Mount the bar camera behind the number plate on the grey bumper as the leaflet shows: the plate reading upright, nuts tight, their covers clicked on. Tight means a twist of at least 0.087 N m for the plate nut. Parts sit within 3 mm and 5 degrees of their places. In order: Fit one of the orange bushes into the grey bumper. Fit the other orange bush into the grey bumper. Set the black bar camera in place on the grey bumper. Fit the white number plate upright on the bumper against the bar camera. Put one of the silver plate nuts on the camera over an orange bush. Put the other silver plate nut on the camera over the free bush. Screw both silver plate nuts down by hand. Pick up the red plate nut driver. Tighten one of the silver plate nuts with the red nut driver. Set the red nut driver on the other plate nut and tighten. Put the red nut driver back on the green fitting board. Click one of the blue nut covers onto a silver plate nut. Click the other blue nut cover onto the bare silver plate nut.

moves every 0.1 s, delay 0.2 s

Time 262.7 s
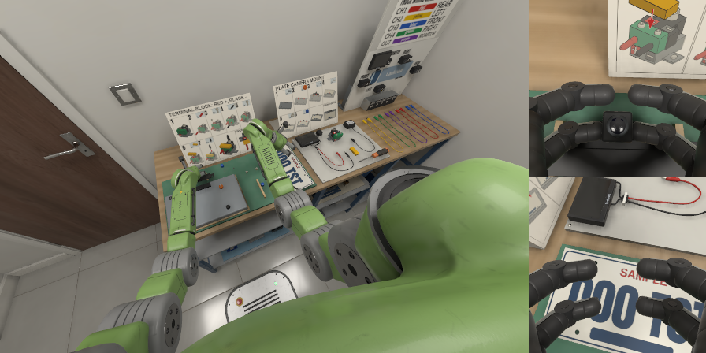C556 R528659400557571542560500420029t518477630i518523631m482523630r482477630e522628303 L407686380471569566591500540012t518516628i518488627m482482629r482518629e441637262

Lt500497499m500513494r500487494
hold
Li500501500
L500498499t500501500i500499501m500512494r500488494
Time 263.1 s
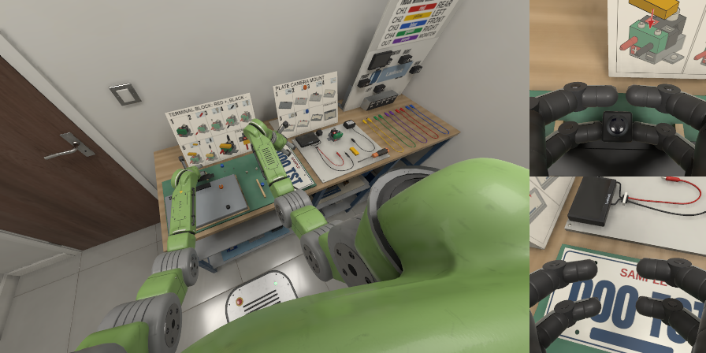C556 R528659400557571542560500420029t518477630i518523631m482523630r482477630e522628303 L407686380471569566591500540004t518513626i518493624m482482629r482518629e441637262

L500492499i500498501m500511494r500489494
L500485498t500502501i500498501m500510495r500490495
L502476496i500498501
L505470493
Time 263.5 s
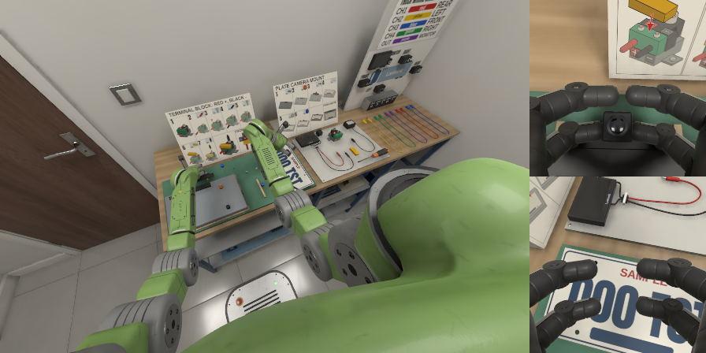C556 R528659400557571542560500420029t518477630i518523631m482523630r482477630e522628303 L407684379471569566591500540005t518513626i518492625m482482629r482518629e441637262

L514472483499500500500
L521478474
L524489470498500499500
L523497471498500499500
